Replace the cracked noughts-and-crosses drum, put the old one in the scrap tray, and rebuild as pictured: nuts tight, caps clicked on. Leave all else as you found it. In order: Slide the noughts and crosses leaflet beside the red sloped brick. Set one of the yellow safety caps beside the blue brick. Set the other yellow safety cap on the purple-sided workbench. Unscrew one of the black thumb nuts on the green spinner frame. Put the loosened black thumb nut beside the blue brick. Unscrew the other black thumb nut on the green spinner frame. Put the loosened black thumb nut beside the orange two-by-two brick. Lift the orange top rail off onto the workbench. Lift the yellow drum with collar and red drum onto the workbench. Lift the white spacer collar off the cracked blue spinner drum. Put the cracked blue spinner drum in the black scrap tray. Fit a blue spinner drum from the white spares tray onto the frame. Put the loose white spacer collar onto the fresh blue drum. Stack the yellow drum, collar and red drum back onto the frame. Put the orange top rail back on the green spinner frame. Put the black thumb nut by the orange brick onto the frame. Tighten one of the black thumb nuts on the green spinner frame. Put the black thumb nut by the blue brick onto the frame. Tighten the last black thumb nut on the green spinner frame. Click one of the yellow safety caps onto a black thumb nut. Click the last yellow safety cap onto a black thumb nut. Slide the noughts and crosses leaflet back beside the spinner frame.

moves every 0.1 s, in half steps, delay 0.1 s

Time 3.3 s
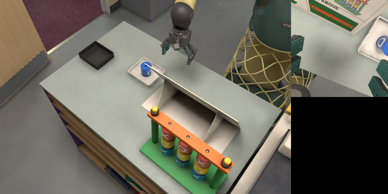C555 R527716457500600500414500551112e569574531

hold
E510509
E536532
E568561
E593584
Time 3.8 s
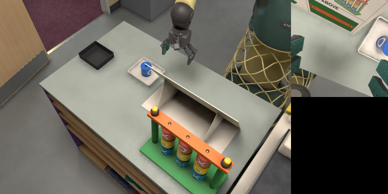C555 R527716457500600500414500551112e569574531

E599590
E584576
E553548
hold
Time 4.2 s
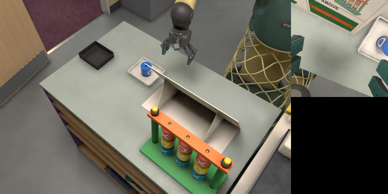C555 R527716457500600500414500551112e569574531

hold
hold
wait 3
E497499
E479490
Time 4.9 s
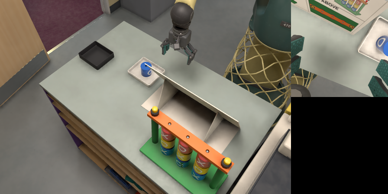C555 R527716457500600500414500551112e569574531

E449474
E417457
E396447
E393446
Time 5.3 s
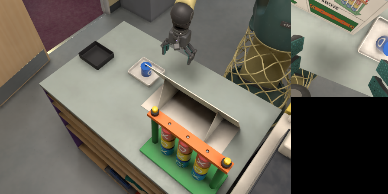C555 R527716457500600500414500551112e569574531

E410454
E443471
hold
hold
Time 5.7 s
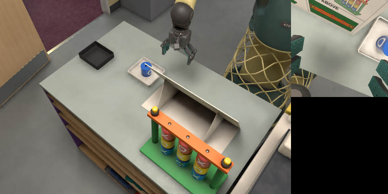C555 R527716457500600500414500551112e569574531

hold
hold
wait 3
R500494500
R500486500e500486500
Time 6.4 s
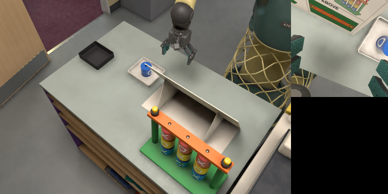C555 R527716457500600500414500551112e569574531

R502476501e498474499
R503466500e500464497
R501458498e500460500
R500450500e503456503
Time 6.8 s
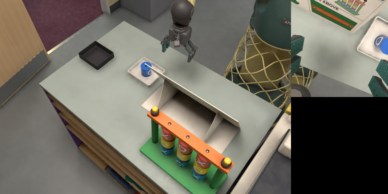C555 R527711457500600500414500551112e569569531

R500448500e503454505
R502452501e500456503
R503456500e500456500
R501458498e500458500
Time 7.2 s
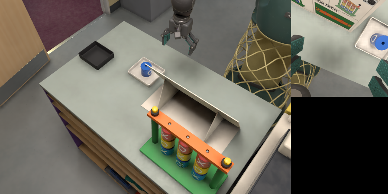C555 R527700457500600500414500551112e569559532

R500460500e498460499
R500460500e500460500
R500460500e500460500
R501458498e502460501
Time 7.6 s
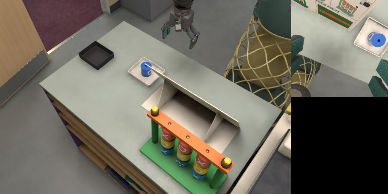C555 R527691457500600500414500551112e569550532

R503458500e500460500
R502460501e498460499
R500460500e498458499
R500458500e500458500
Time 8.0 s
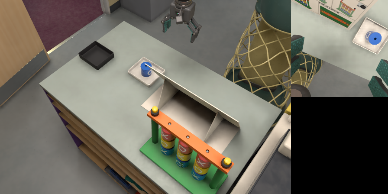C555 R527682457500600500414500551112e569541532

R501456498e502458501
R503460500e501460498
R502462501e500460497
R500460500e498458499
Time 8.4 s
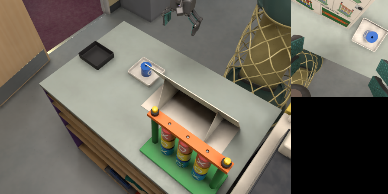C555 R527673456500600500414500551112e569533532

R500456500e499458502
R500458500e500458500
R503458500e500458500
R501460498e498458499
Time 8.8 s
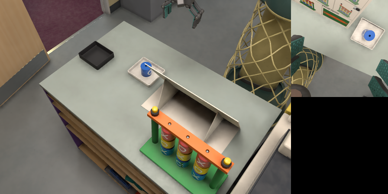C555 R527664457500600500414500551112e569523532

R500464500e498460496
R500472500e497466495
R501482498e498478496
hold
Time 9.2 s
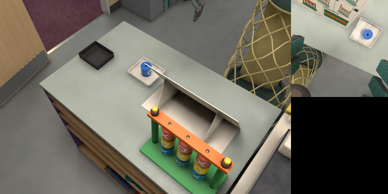C555 R527657457500600500414500551112e569515531

hold
R502498501
hold
hold
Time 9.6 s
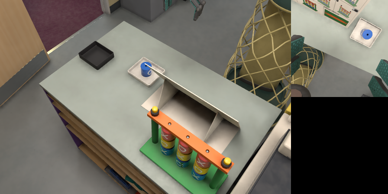C555 R527656456500600500414500551112e569514531

R500502484501492498460
R500508466505482497460
R498516436510466490460
R496524408513450485461
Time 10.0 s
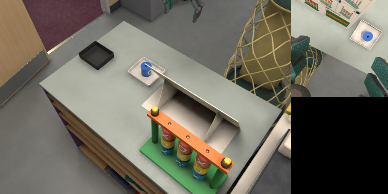C555 R527657453501600501411500546089e566516529

R495530390511440481500
R493532383511436478500
R496530382509436474500
R498530384507436472500
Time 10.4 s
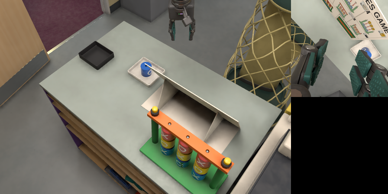C555 R525662431512598514401511505050e551533513

R498532384506438471500e473608395
R498534384503438468500e509602373
R502540388500440469500e521606374
R507548397498444467500e532614376
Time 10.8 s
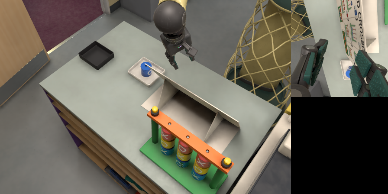C555 R523669406524593527414534461050e545556489

R512556426497456472500e529602402
R516560456498468480500
R516554484498482490500
R515542504498494496500
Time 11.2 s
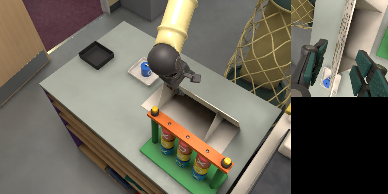C555 R525681389532587536441549436050e549579468

R511522509
R506508505
R502500501
hold
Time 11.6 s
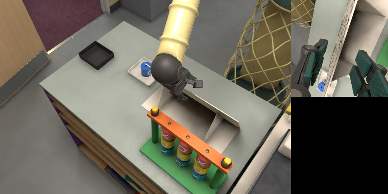C555 R527687390533587537444549434050e549582467

hold
hold
hold
R503498500
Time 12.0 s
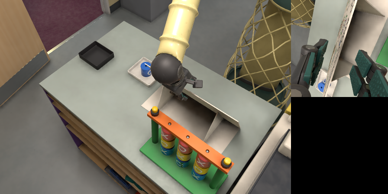C555 R527687390533587537443549434050e549581467

hold
hold
R503510505
R507522511
R513532516
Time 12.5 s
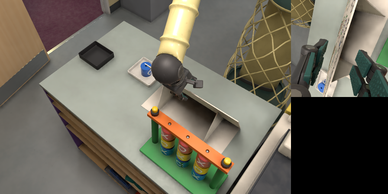C555 R528688391533587537443549434050e549581468

R514538517
R516540518
R516540518498498499500
R514532517
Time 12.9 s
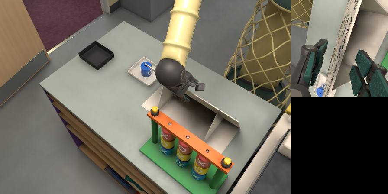C555 R531696394533587537443549434050e548582468

R510524513
R505512507
hold
hold
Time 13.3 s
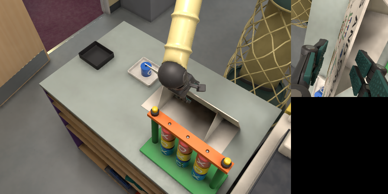C555 R532701397533587536444549433050e547583468

R501498498500500500460
R500498500500500500460
R502500501500500500460
R502500501500500500468
hold
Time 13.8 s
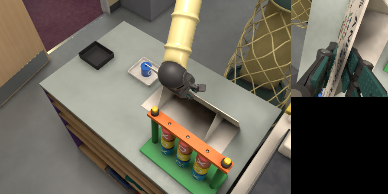C555 R532701397533587536444549433009e547583469

hold
hold
hold
R501496498
R501494498
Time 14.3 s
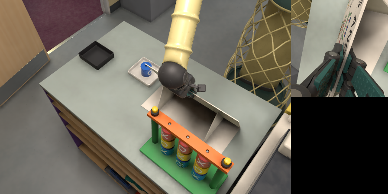C555 R532701397533587537444549433002e547583468

R501490498
R501488498
R500488500
R502490501500500500500
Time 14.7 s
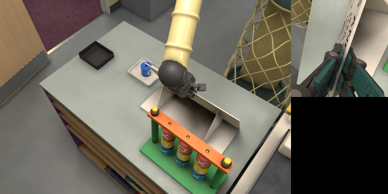C555 R532700396533587536444549433002e547582469

R502492501
hold
hold
hold
R509498505
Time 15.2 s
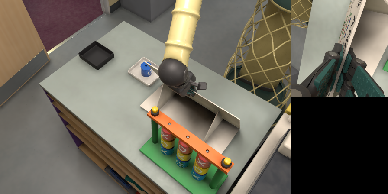C555 R532699396533587536444548433002e547581469

R521496512503500500500
R538496526
R552496535
R558496540
